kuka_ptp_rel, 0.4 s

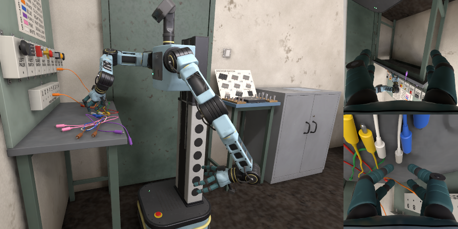R joints 96 13 -113 102 67 -102 55, 469 -115 869, 38 -55 -74, 82 57 0, 26, tips 19 -21 131, 19 21 131, -19 21 131, -19 -21 131. L joints -14 49 -117 41 67 98 -96, 3 366 604, 64 -67 -39, 68 72 -13, 112, tips 19 66 131, 19 -66 131, -19 -66 131, -19 66 131. Torso joints 644. Base. Camera 420 1070 1101, -34 -91 -24, -94 34 2

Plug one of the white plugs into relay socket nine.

R: PTP_REL {A1 -2.80, A2 -3.85, A3 -2.34, A4 -3.23, A5 -2.05, A6 -1.55, A7 3.32}
R: GRIP(25.8)
L: PTP_REL {A1 0.02, A2 0.05, A3 -0.01, A4 0.16, A5 -0.01, A6 -0.05, A7 -0.12}
